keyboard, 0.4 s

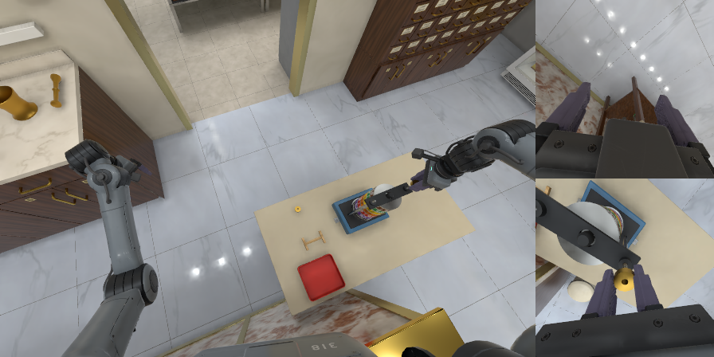R 522 672 242, 0 100 0, 40 0 92, 27. L -466 679 244, 0 100 0, 49 0 87, 94. Base. Camera 1011, 0 93 36, 100 0 0

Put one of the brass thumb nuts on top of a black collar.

R> f10 x27
